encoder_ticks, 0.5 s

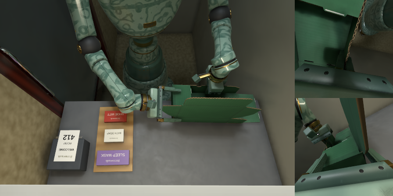R joints 26 8 -24 71 106 -67 -48, 511 6 924, 24 93 -28, 92 -32 -25, 110. L joints 32 13 -29 86 74 -132 -31, 464 171 873, -1 -1 -100, -95 31 1, 3. Torso joints 415. Base. Camera 761 -179 1597, -42 10 -90, 28 96 -2
2347,2144,1773,2851,3257,1291,1501,110,2409,2197,1715,3026,2892,543,1699,3,415,0,0,2048

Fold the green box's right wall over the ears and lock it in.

2287,2163,1714,3126,2682,1301,2141,99,2411,2193,1713,3020,2885,547,1705,0,415,0,0,2048
